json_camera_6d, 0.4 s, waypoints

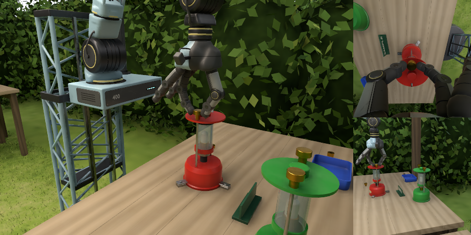R 57 -26 671, -1 95 31, -78 -20 59, 23, tips 0 -25 176, 30 124 157, 0 21 178, -30 124 157. Camera 426, 0 -95 -31
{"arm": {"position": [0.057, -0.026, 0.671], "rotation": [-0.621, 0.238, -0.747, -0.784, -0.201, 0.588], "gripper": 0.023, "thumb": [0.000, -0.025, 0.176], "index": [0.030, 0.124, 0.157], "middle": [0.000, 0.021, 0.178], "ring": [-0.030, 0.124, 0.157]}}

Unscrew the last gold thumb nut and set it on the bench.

{"arm": {"position": [0.056, -0.026, 0.671], "rotation": [-0.203, 0.302, -0.931, -0.979, -0.067, 0.192], "gripper": 0.004, "thumb": [0.000, 0.003, 0.162], "index": [0.030, 0.113, 0.166], "middle": [0.000, -0.020, 0.155], "ring": [-0.030, 0.114, 0.165]}}
